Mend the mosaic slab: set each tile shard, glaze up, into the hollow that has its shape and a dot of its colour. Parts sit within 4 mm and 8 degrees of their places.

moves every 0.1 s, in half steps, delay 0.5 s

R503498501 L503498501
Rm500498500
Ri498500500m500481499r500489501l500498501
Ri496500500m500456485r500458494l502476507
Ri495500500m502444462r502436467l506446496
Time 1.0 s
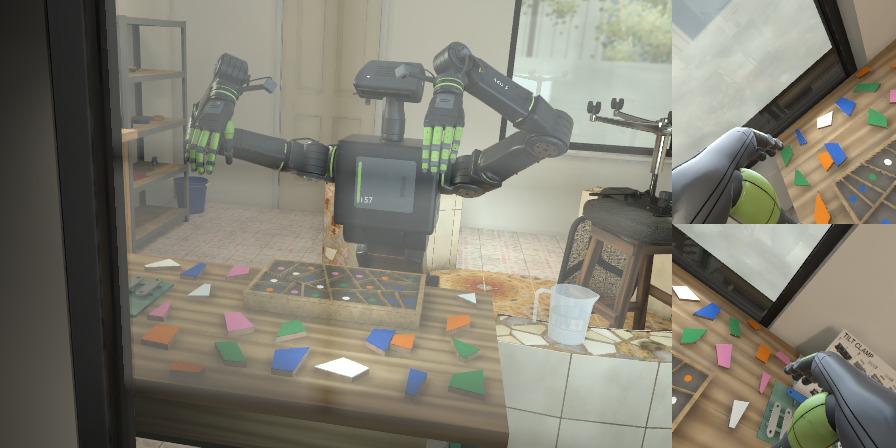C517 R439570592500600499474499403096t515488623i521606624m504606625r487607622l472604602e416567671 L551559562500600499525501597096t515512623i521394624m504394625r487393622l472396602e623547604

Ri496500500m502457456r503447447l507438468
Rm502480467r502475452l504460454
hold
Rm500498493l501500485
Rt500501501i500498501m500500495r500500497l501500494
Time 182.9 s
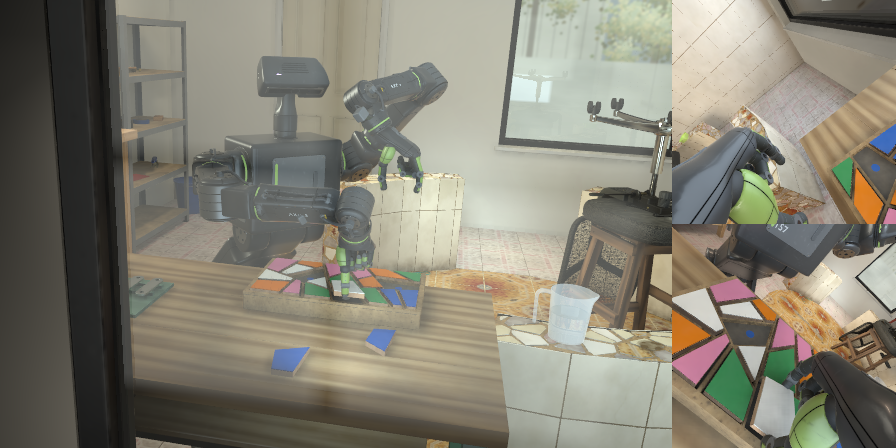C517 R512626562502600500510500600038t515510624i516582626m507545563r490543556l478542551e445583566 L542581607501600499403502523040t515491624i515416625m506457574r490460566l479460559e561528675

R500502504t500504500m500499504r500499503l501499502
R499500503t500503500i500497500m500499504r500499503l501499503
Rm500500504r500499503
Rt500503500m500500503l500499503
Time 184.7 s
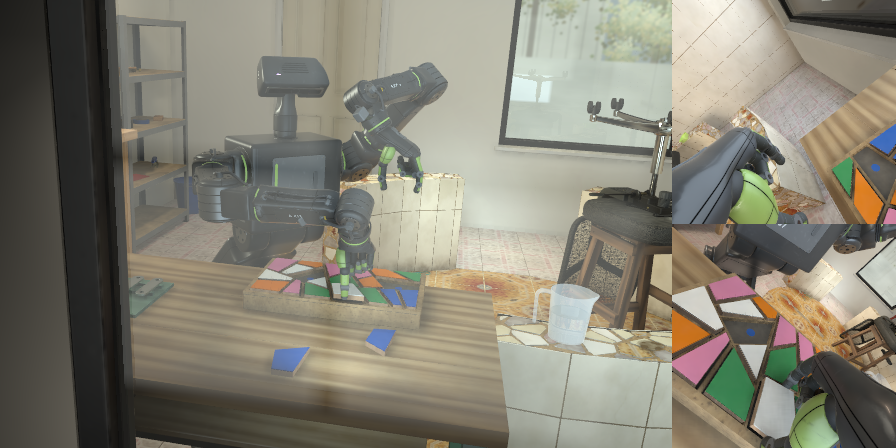C517 R511627562501600499511501599040t515509624i515584626m507544571r490541563l479540557e444584566 L542581607501600499403502523040t515491624i515416625m506457574r490460566l479460559e561528675

R499498503i500499500
Rt500501500
Rt500499500i500501500
R499494503t500496500i500503500
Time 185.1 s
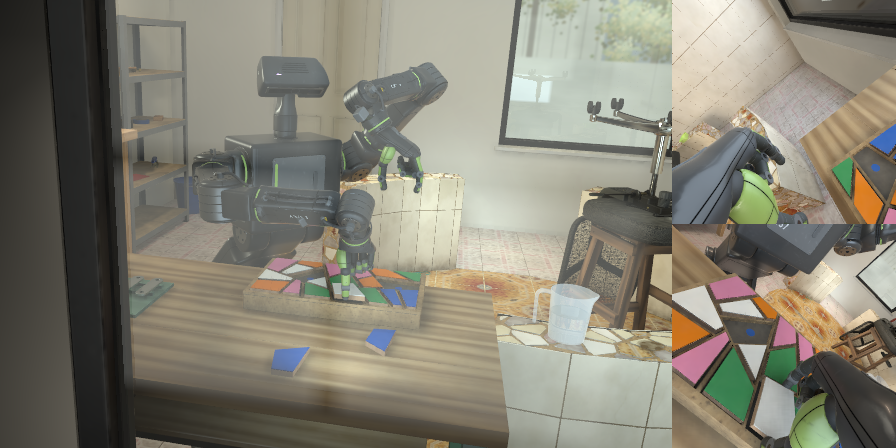C517 R512627562502600499510500600040t514509624i515583626m507544571r490541563l479540557e445584566 L542582607501600499403502523040t515491624i515416625m506457574r490460566l479460559e561528675

R498482501t500496500i500505500e506484500
R496468495500504500500m500500501r500500501l500500501
R485462472500526500500i500503500m500500502r500500502
R471466441501550502500l500500502
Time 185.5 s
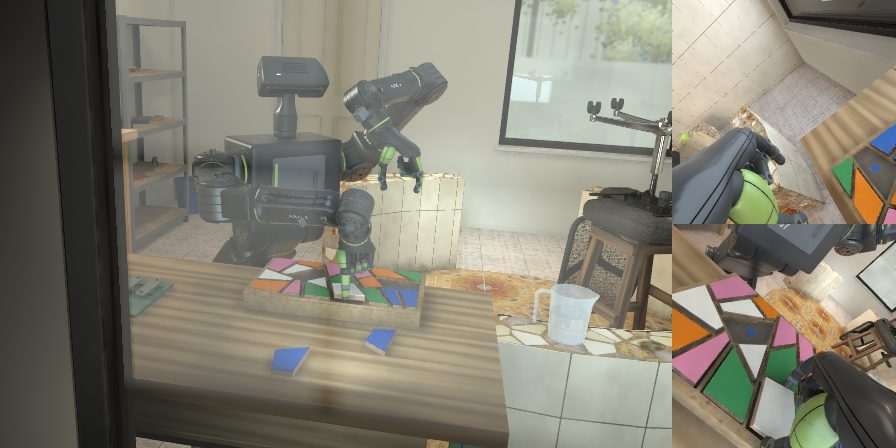C517 R512627562502600499510500600040t514509624i515584626m507544571r490541563l479540557e444584566 L542581607501600499403502523040t515491624i515416625m506457574r490460566l479460559e561528675

R455476410500572500500m500500502
R446490394500584500500r500499501e423496495
R445502392500588500500l500499501e429500495
R449508397500584500500r500499501e436504501
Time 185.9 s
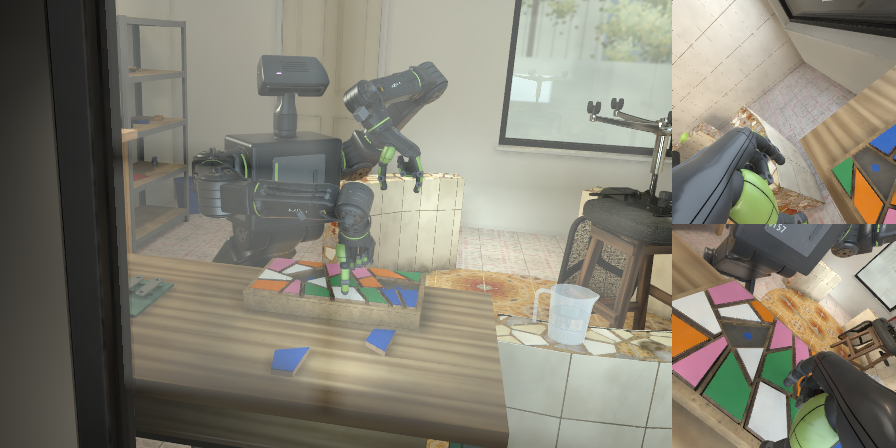C517 R511623561502600499513500599046t514505624i515588626m507544572r490541563l479540557e444581566 L542581608501600499403502523040t515491624i515416625m506457574r490460566l479460559e561527675

R452516403500582500500e441508503
R452522403498582501500e451506502
R455530406498578501500e459508505
R457534412497572499500
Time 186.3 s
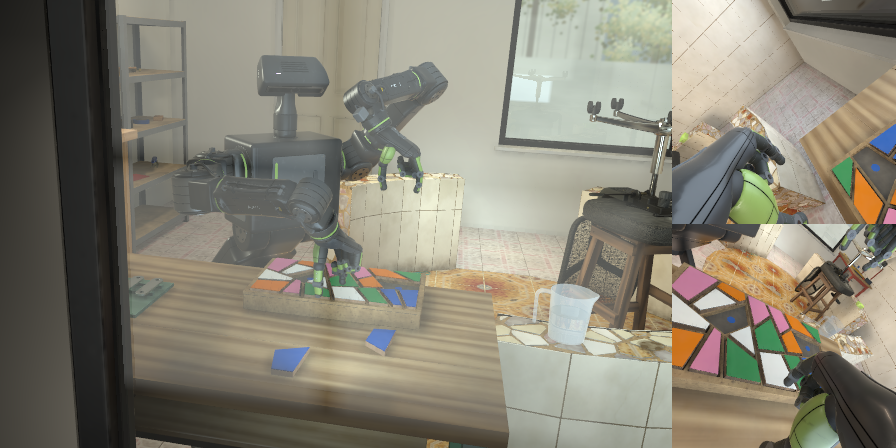C517 R502619541501600500563500578047t514504624i515589626m506544574r490541565l479540559e432580564 L542582607501600499403502523040t515491624i515416625m506457574r490460566l479460559e561527675

R464538430497558499500
R474540450498544501500
R487534473498526501500 L501498504
R496524489498512501500
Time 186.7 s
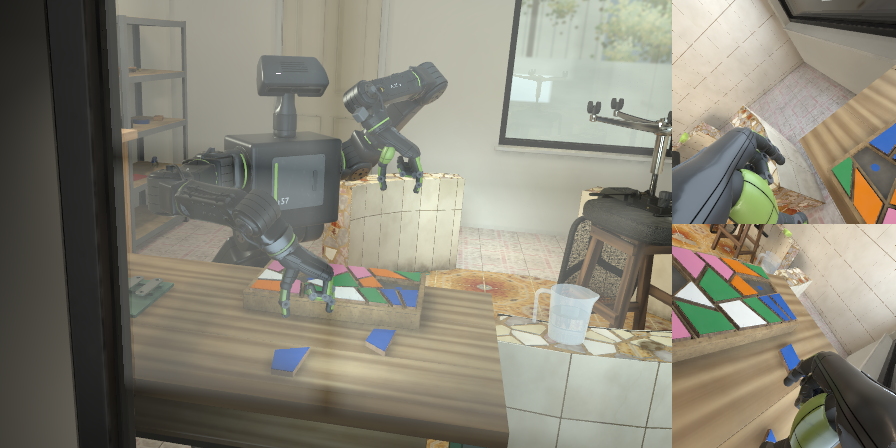C517 R491623519501600500596499527047t514504624i515589626m506544574r490540566l479539560e419581564 L542582607501600499403502523040t515491624i515416625m506457574r490460566l479460559e561527675

R499512498
hold
hold
hold
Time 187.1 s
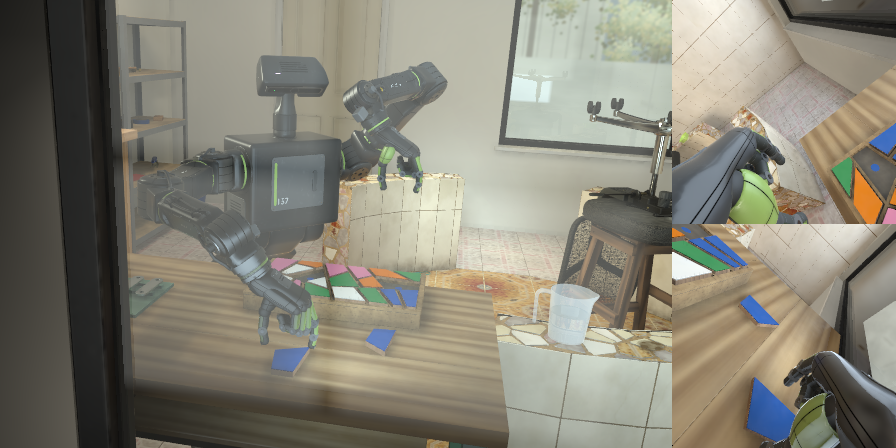C517 R484632505501600499599498487047t514504624i515589626m506544574r490540566l479539560e414584565 L541581607501600499403502523040t515491624i515416625m506457574r490460566l479460559e562527675

hold
hold
R501496504
hold
R501496504
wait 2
R501510502500502500500t500505500i500497500
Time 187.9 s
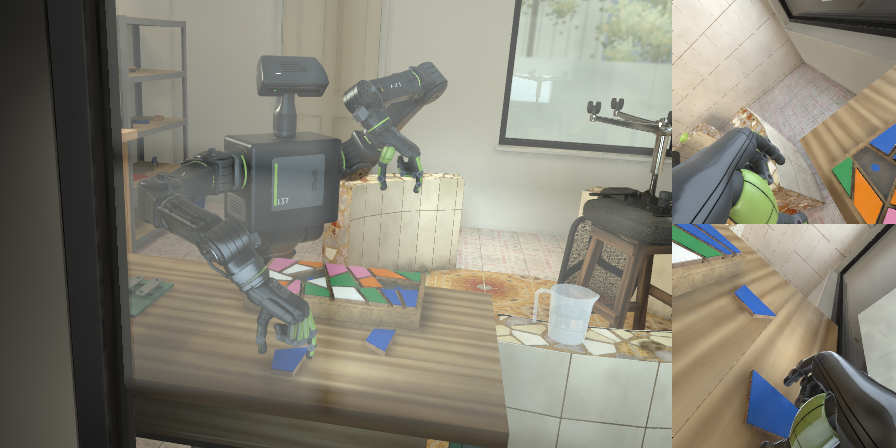C517 R484635504501600499599499485047t514504624i515589626m506544574r490540566l479539560e414585565 L542581607501600499403502523040t515491624i515416625m506457574r490460566l479460559e562527675

R501522502
R501518504i500497500
R501504504t500504500i500497500
Rt500504500i500496500
hold
Rt500504500i500496500
Ri500496500
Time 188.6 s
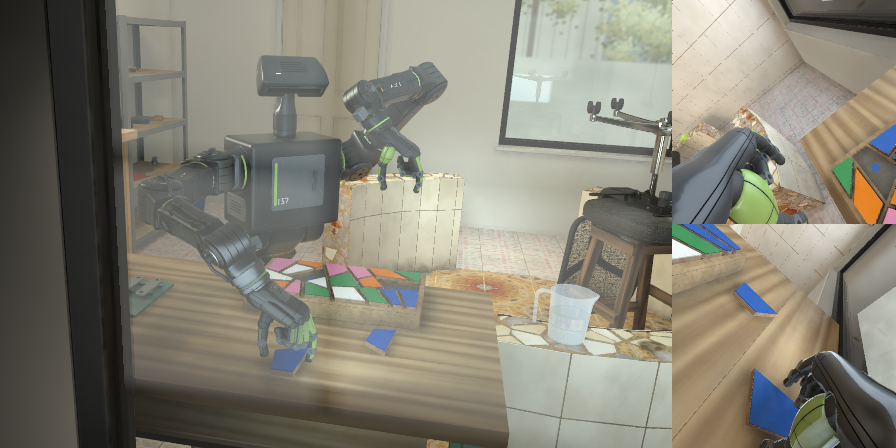C517 R484637504501600499599499484043t514507624i515587626m506544574r490540566l479539560e414586565 L542581607501600499403502523040t515491624i515416625m506457574r490460566l479460559e562527675

Rt500503500i500496500
Rt501503500i500495500
Rt501504500i500495500
Rt500499500i500499500
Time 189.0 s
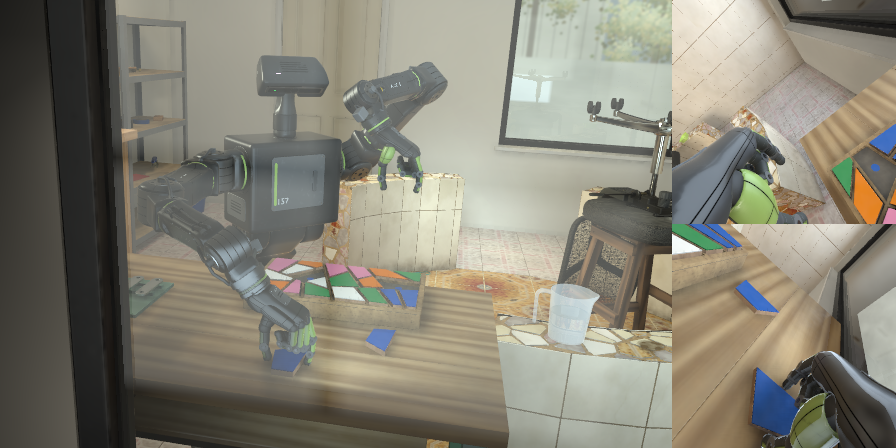C517 R484638504501600499599499484036t515512624i515583626m506544574r490540566l479539560e414587565 L542581607501600499403502523040t515491624i515416625m506457574r490460566l479460559e562527675

Rt500503499i500496499l500500499
R501494504t500508499i501491499m500500497r500501498l501501498
R502480506500498500500t501512498i502488498r500500497l501500497
R509464512500494500500m500500497l501501497
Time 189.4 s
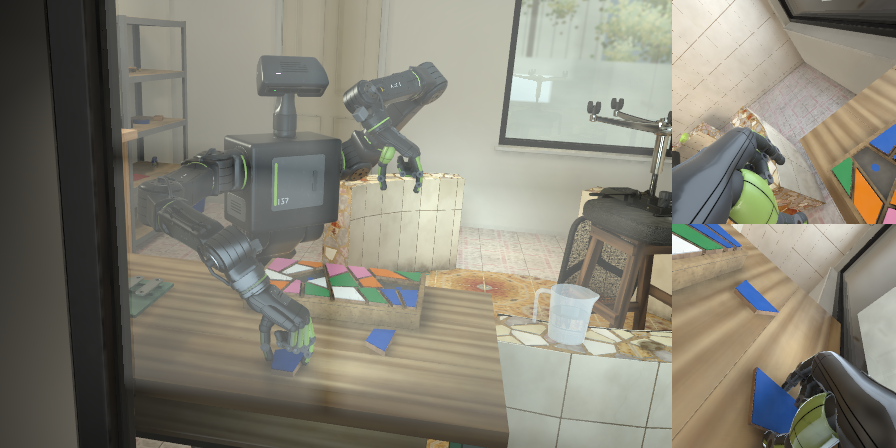C517 R484638504501600499599499484031t515515624i515579626m506544574r490540566l479539560e414587565 L542581607501600499403502523040t515491624i515416625m506457574r490460566l479460559e562527675

R526446533498482501500t501513498i501488498m500500497r500500497e508474499
R543434556498468501500m500500497r500500497l500500498e514470499
R559434576500456500500m500500497l500500498e527472498
R568446587500448500500m500500497r500500497l500500498
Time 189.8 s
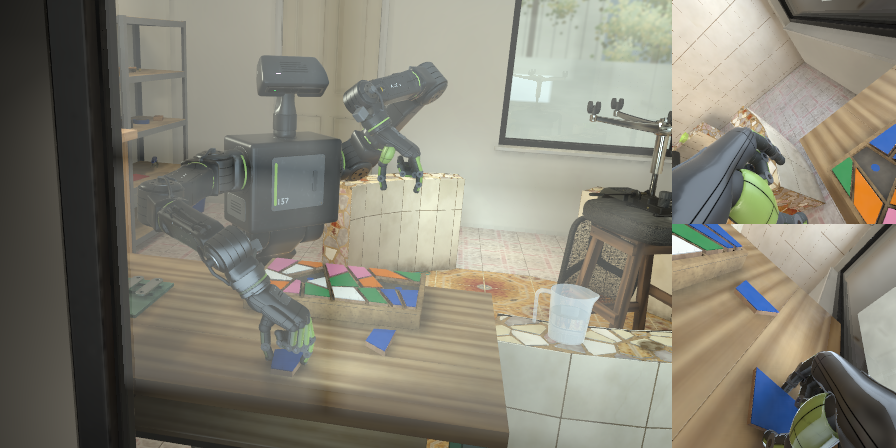C517 R484638504501600499599499484030t515515624i515576625m507544573r490540565l479539558e414587565 L542581607501600499403502523040t515491624i515416625m506457574r490460566l479460559e562527675

R572456592500444500500
R574464596502442499500t500512499m500500497r499500497l500501498
R574472598502442499500e568490497
R574478598500442500500m500500497r500501498l500501498e574490502
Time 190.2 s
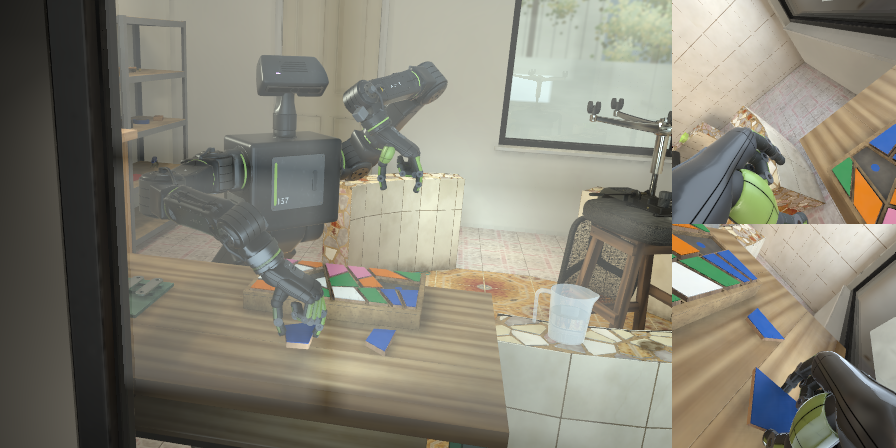C517 R491626512501600498600499501029t515516624i515576625m507544569r491540561l479540556e415582565 L542581607501600499403502523040t515491624i515416625m506457574r490460566l479460559e562527676

R575482600500440500500e582492507
R575488600500440500500e590494512
R577492599500440500500t501513498m500501499r499501499l500501499
R577500599500442500500
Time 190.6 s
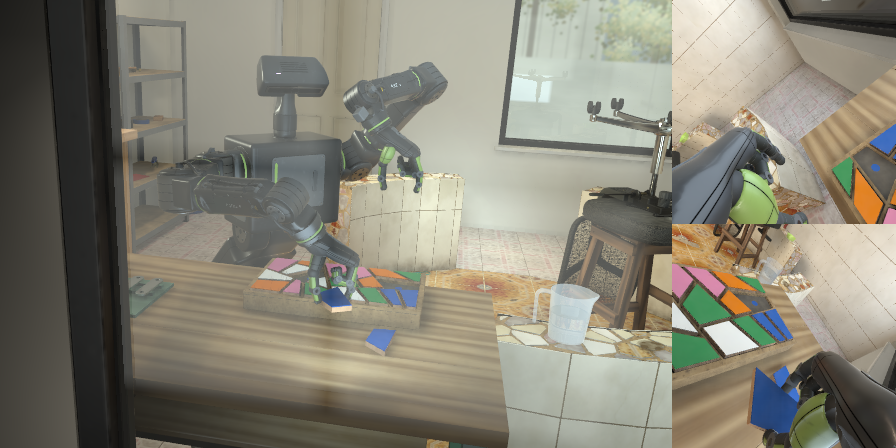C517 R506618532502600499591499542029t515516624i515576625m507544566r490540559l479540553e425579564 L542581607501600499403502523040t515491624i515416625m506457574r490460566l479460559e561527675

R572510597500444500500
R567518590500446500500r500502499
R554528573502456499500e587512541
R541534555502468499500e566512537
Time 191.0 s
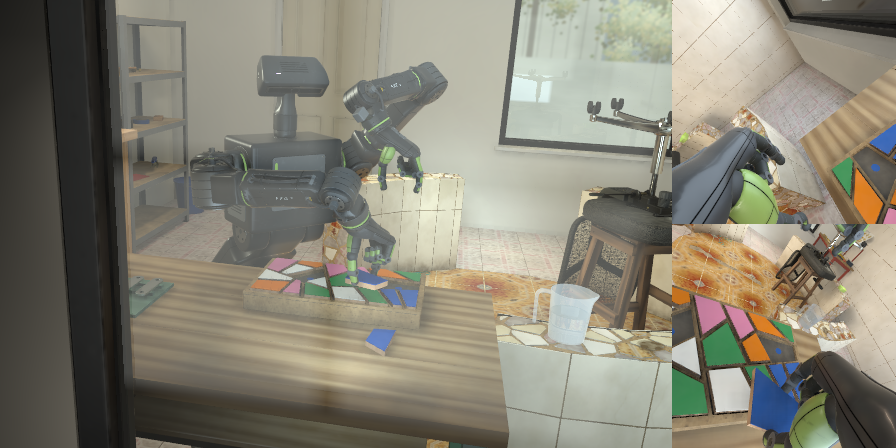C517 R520615550502600499568500574029t514516624i515576625m507544564r491541557l478541552e441577565 L542582607501600499403502523040t515491624i515416625m506457574r490460566l479460559e561527675

R521532533500482500500
R508526514500492500500
R500512504
hold
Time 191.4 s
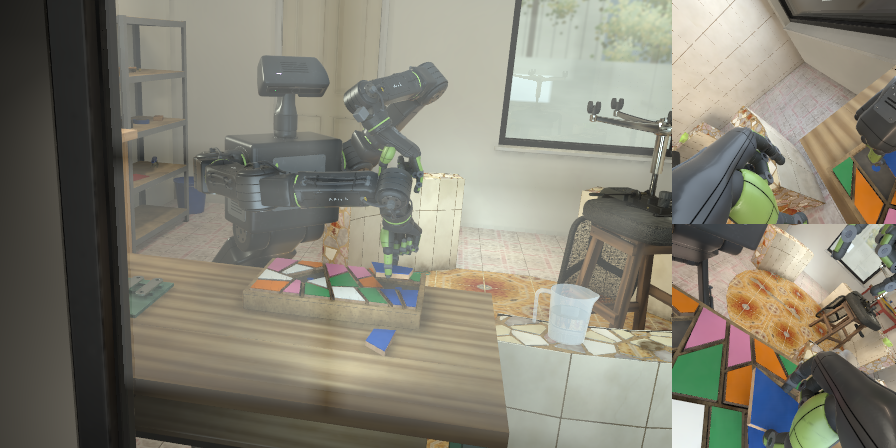C517 R537619573502600500527500596029t515516624i515576625m507545563r490542556l478542551e463579573 L542581608501600499403502523040t515491624i515416625m506457574r490460566l479460559e561527675

hold
hold
hold
hold
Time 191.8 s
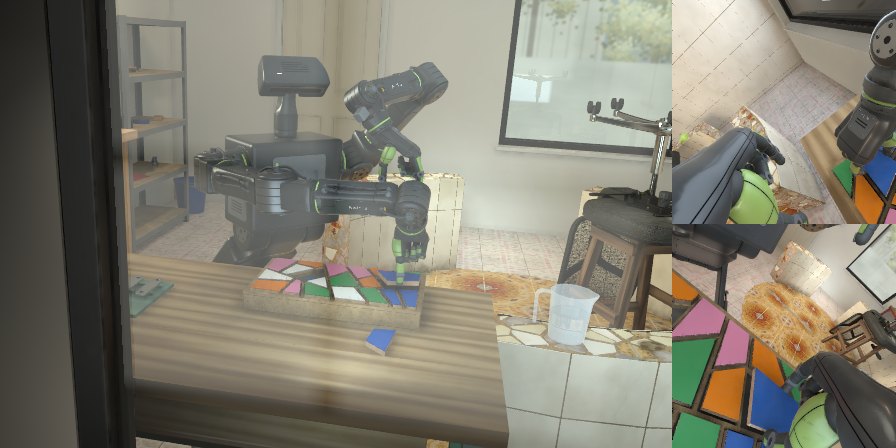C517 R542625578502600500515499599029t515516624i515576625m507545563r490543556l478542551e472582578 L542581608501600499403502523040t515491624i515416625m506457574r490460566l479460559e561527675

R497498499
R495498498
hold
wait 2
R500500504498500501500t501509499i501491499
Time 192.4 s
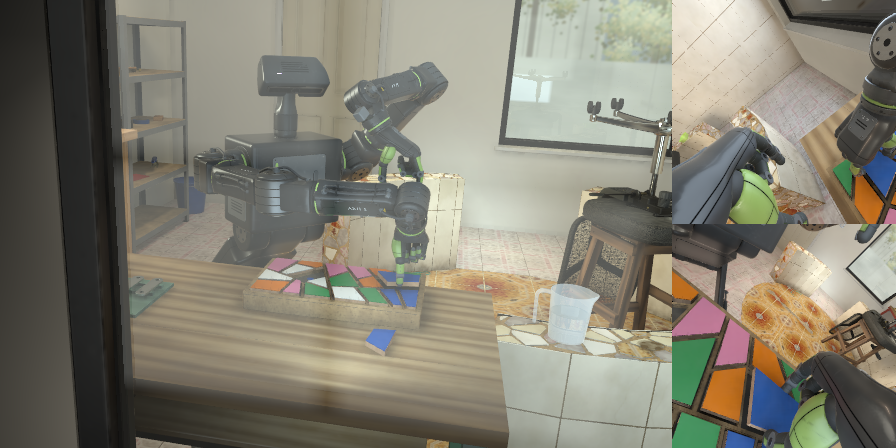C517 R542625579502600500515499599029t515516624i515576625m507545563r490543556l478542551e472582578 L542581608501600499403502523040t515491624i515416625m506457574r490460566l479460559e561527675

R502504506497500499500t501507499i501493499
R502504506t500506499i500494499m500500501r500500501l501500501
R499502503t500505500i501495500m500499502r500499502l501499502
R499500503t500504500i501496500m500499504r500499503l501499503
R499502503m500499504r500499503
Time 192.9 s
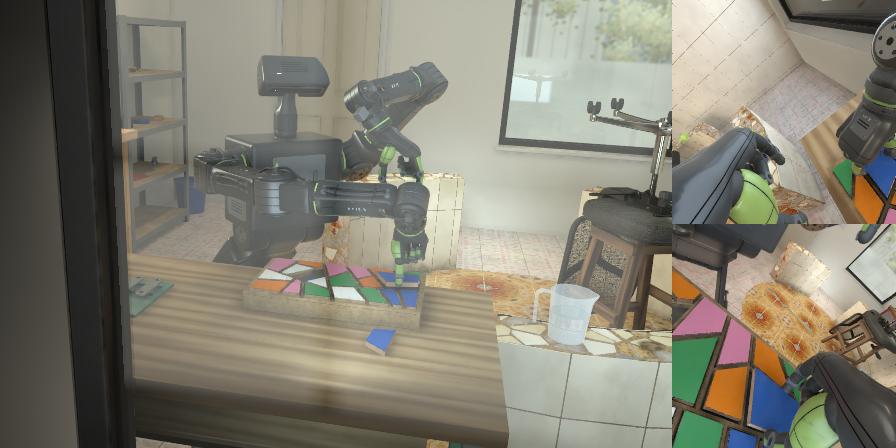C517 R542626578502600500515499599029t515516624i515576625m507545563r490543556l478542551e471582578 L542581608501600499403502523040t515491624i515416625m506457574r490460566l479460559e561527675

Rt500504500i500496500r500499503l500499502
R496498501i500497500m500500503l500499502
Rt500503500r500499502
Rm500500502l500500502
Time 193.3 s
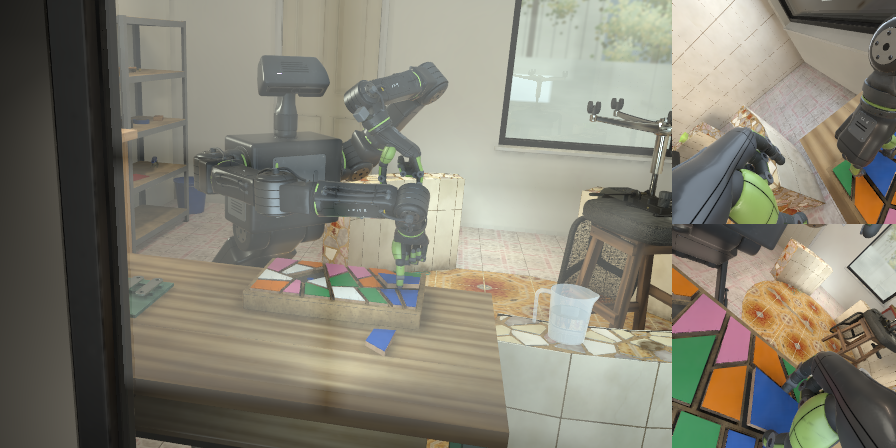C517 R542627579502600499515500599030t515515624i515576625m507545564r490543557l479542552e471583578 L542581608501600499403501523040t515491624i515416625m506457574r490460566l479460559e561527675

Rt500502500i500497500l500500501
Rt500501500i500499500m500500499l500500499
Rt500499500i500501500r500500499l500500499
Rt500497500i500503500
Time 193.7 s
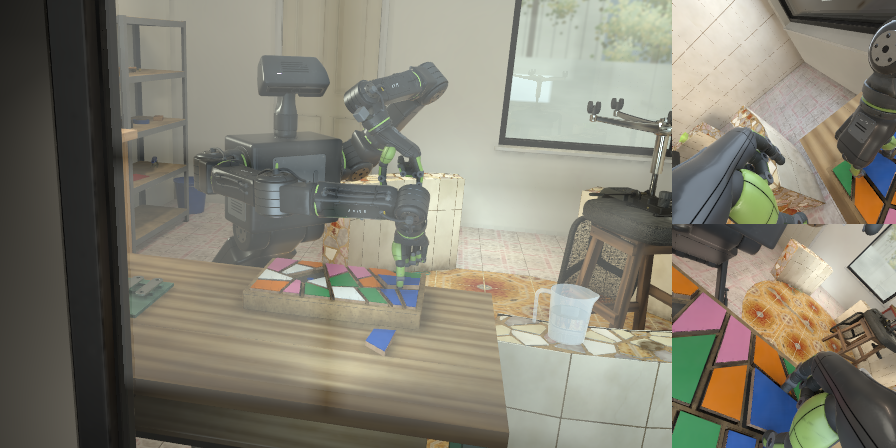C517 R542627579502600499515500599030t515515625i515577626m507544568r490541560l478540555e471583577 L542581608501600499403502523040t515491624i515416625m506457574r490460566l479460559e561527675

R498494501t500495500i500505500
R498484501501502502500i500506500m500500503r500500502l500500502
R496472495501508502500i500506499m500500504
R488468470498534501500i500502499m500500505r500499503
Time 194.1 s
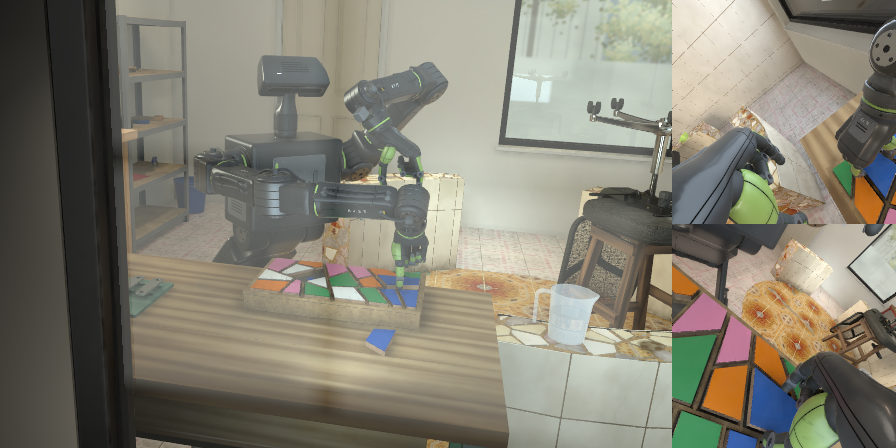C517 R542627579502600499515500599030t515515625i515577626m506544570r490541562l478540556e471583577 L542581608501600499403502523040t515491624i515416625m506457574r490460566l479460559e561527675

R479472440498566501500r500500502l501500502e431482460
R472480417500588500500t501500500i500499500r500500502e405488455
R469486409501596497500r500500502e402488458
R472494412501594497500l500500501e407488470
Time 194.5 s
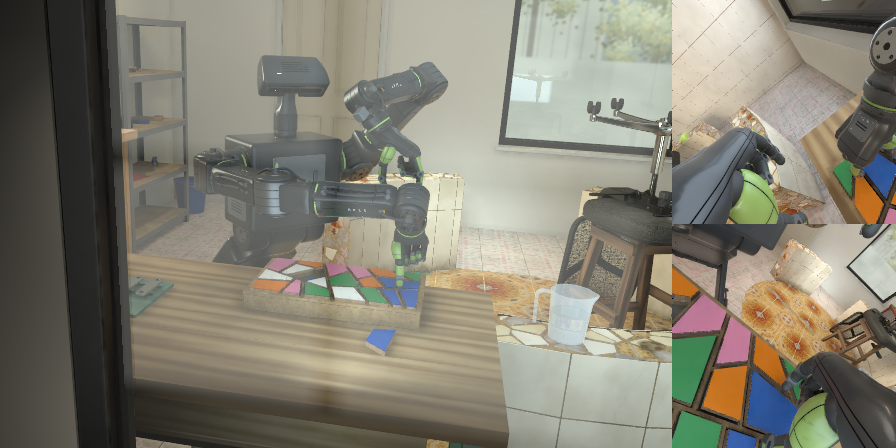C517 R542627579502600499516500599035t515512625i515581626m507544568r490541561l478540555e472582578 L542581608501600499403502523040t515491624i515416625m506457574r490460566l479460559e561527675

R475500418500592500500l500499501
R476504421500590500500
R474514422500586500500
R476522421500586500500e456482498
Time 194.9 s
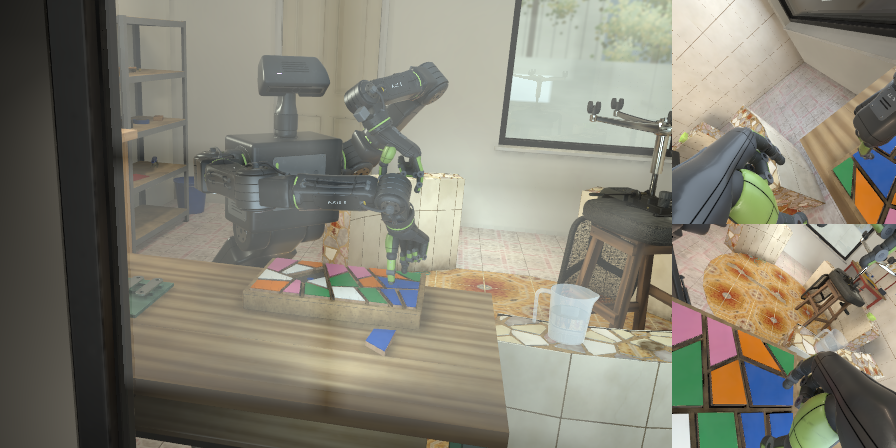C517 R539620567500600499555501583039t515510625i515584625m507544574r490540564l479540558e459579571 L542581608501600499403501523040t515491624i515416625m506457574r490460566l479460559e561527675

R478528427500582500500e475476501
R481538439499568498500e487484501
R485546455497552499500
R492542473498532501500
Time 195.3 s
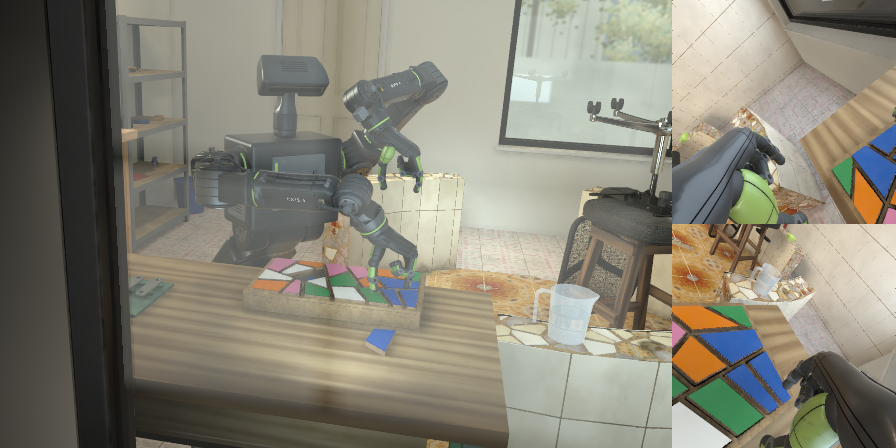C517 R533620548501600499596500529038t515510625i515583625m507544574r490540566l478539559e441576566 L542581608501600499403502523040t515491624i515416625m506457574r490460566l479460559e561527675

R496532491500514500500
R500514500500504500500
R499502503
hold
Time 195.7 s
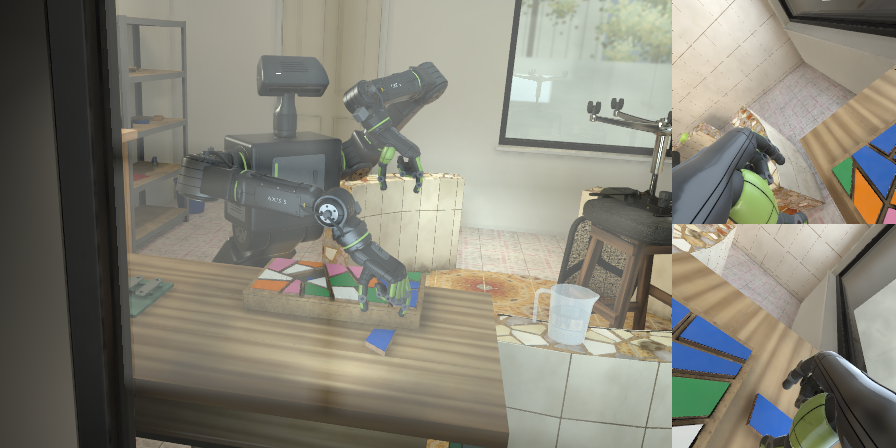C517 R529626534501600500597499477038t515510625i515583625m507544574r490540566l478539559e435573565 L542582607501600499403502523040t515491624i515416625m506457574r490460566l479460559e561527675

hold
hold
hold
R501498504
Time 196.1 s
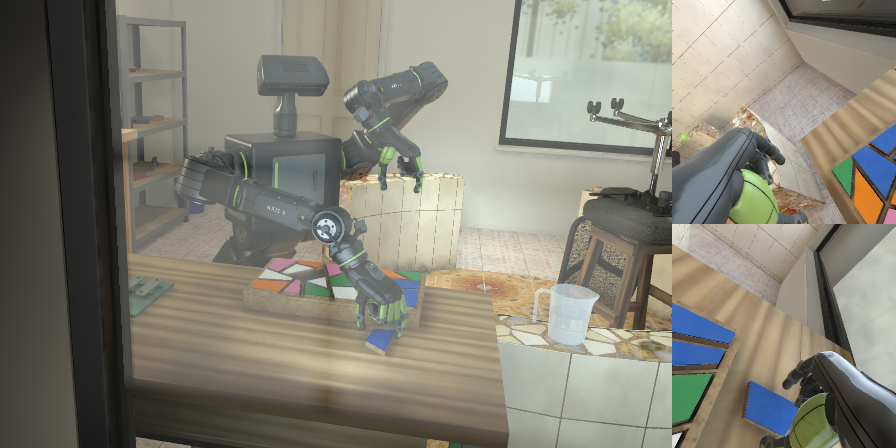C517 R527634528501600500591499458038t515510625i515583625m507544574r490540566l478539559e435574565 L542581607501600499403502523040t515491624i515416625m506457574r490460566l479460559e561527675

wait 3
R501510504t500504500i500495500
R501520504
R501516502i500495500
Rt500503500i500495500
R499498503t500503500i500495500
Rt500504500i500495500
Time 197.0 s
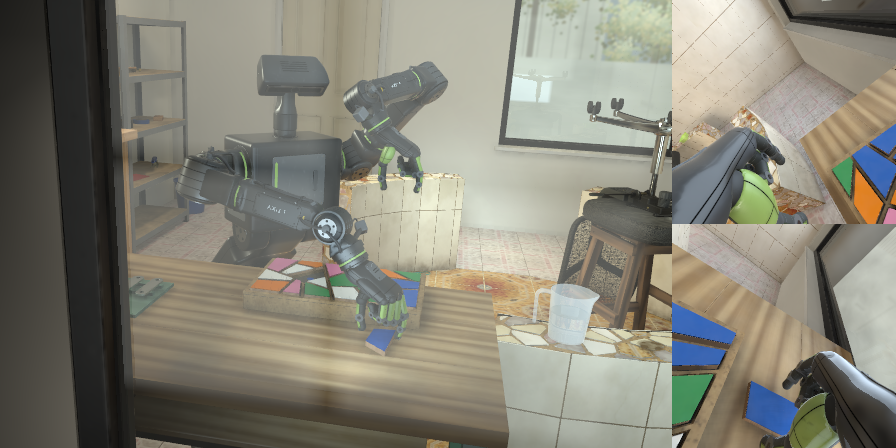C517 R528634528501600499591499458038t515510625i515583625m507544574r490540566l478539559e435574565 L542581607501600499403502523040t515491624i515416625m506457574r490460566l479460559e561527675

Rt500504500i500495500
Rt500505500i500495500
Rt500501500i500499500
Rt500506499i501495499
